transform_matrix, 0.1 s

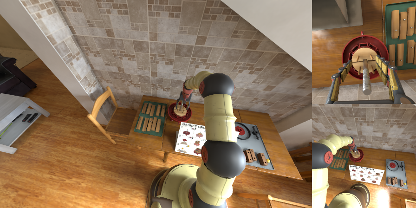R 676 9 922, -2 0 -100, 16 99 0, 80. Base. Camera 56 199 1749, 61 6 -79, 9 -100 0
matrix: -0.986 0.164 -0.017 0.676 0.164 0.986 0.001 0.009 0.016 -0.002 -1.000 0.922; gripper: 0.080
base: 0.000 0.000 0.000

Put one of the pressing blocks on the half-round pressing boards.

matrix: -0.996 0.074 -0.050 0.659 0.074 0.997 0.007 -0.008 0.051 0.003 -0.999 0.946; gripper: 0.102
